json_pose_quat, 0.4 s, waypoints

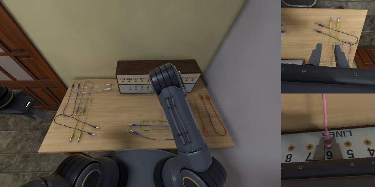R 625 -155 70, 49 2 -87, -3 100 1, 13. L 238 390 383, 11 -1 -99, 4 100 0, 29. Base. Head 0 52. Camera 45 2 773, 61 0 -79, 0 -100 0
{"right": {"position": [0.625, -0.155, 0.070], "rotation": [0.251, -0.016, 0.968, 0.007], "gripper": 0.013}, "left": {"position": [0.238, 0.390, 0.383], "rotation": [0.053, 0.020, 0.998, -0.002], "gripper": 0.029}, "base": [0.000, 0.000, 0.000], "head": [0.001, 0.909]}

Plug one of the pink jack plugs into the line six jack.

{"right": {"position": [0.640, -0.155, 0.072], "rotation": [0.257, -0.015, 0.966, 0.006], "gripper": 0.000}, "left": {"rotation": [0.052, 0.021, 0.998, -0.002]}, "head": [0.002, 0.903]}
